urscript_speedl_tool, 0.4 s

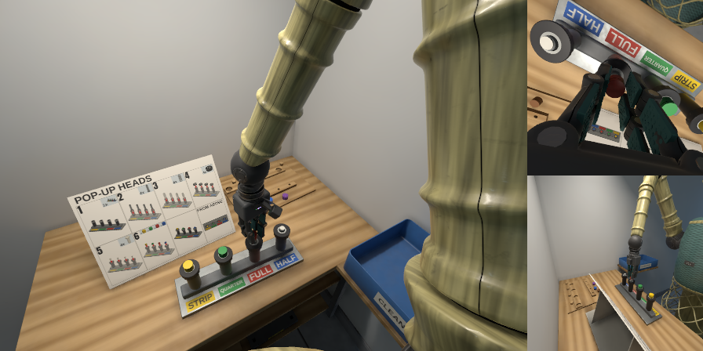R -31 533 412, 0 100 0, -78 0 -63, 22. Base. Camera 712, 0 63 78, 100 0 0

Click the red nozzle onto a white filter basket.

speedl(in_tool([0.006, -0.001, 0.027, 0.00, 0.00, 0.00]), a=5)
rq_move(227)
set_base([0.000, 0.000, 0.000])
